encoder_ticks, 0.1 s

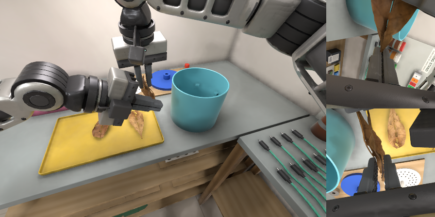R joints 105 17 -85 92 95 -98 67, 449 -22 1046, 16 -2 -99, -13 99 -4, 12. L joints 69 42 -67 128 79 -45 -85, 365 -42 1030, 17 -86 -48, 10 -47 88, 1. Torso joints 372. Base. Head -10 43. Camera 121 -15 1250, 72 -13 -69, -18 -98 0
3242,2240,1083,3093,3131,936,2815,12,2837,2526,1290,3507,2948,1531,1080,1,372,0,0,2048,1930,2541

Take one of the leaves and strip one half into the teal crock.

3255,2239,1093,3082,3142,922,2809,10,2837,2526,1291,3508,2948,1531,1081,0,373,0,0,2048,1930,2541
